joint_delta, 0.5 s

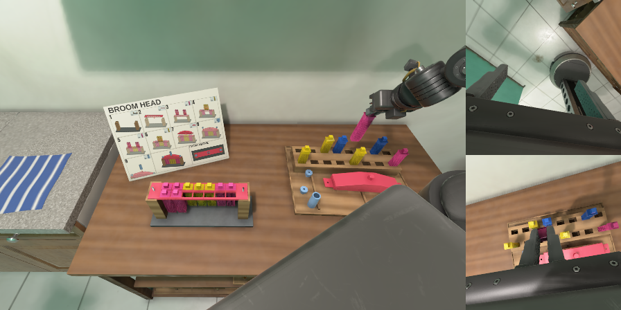R joints 87 105 -87 114 -62 -21 -55, 372 -688 320, 49 -31 -81, -53 -85 0, 13. L joints -23 128 23 114 -69 28 135, 419 473 428, 0 0 -100, 0 -100 0, 110. Torso joints 867. Base. Head -30 50. Camera 117 -38 758, 56 -32 -77, -50 -87 0

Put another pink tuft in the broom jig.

R475332553614335405796487 L501499500500500500500500 B500500500
